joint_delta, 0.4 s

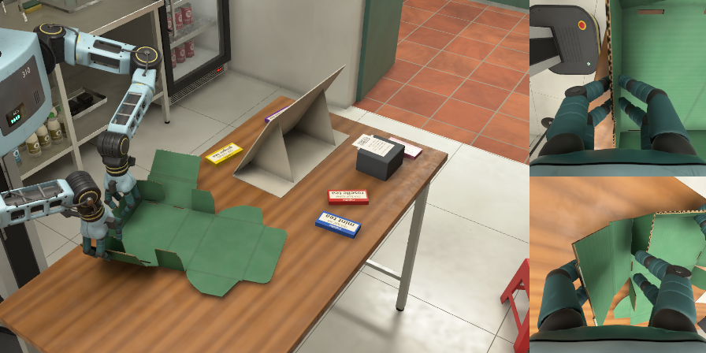R joints 76 61 -91 113 87 -71 -39, 427 -196 892, -1 21 -98, 0 98 21, 45, tips 18 -31 131, 19 30 131, -19 31 131, -19 -31 131. L joints 77 20 -105 106 -107 74 89, 362 9 830, 0 -2 -100, 100 0 0, 0, tips 18 6 130, 19 -7 130, -19 -6 130, -19 6 130. Torso joints 713. Base. Camera 1140 -1170 1984, -23 76 -61, 96 29 0

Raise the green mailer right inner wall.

R545304490472448382682499t501501501i500501499m500499500r500501501 L499489497490503507501500t500477487i500540464m500539465r500462467 T502 B500500500
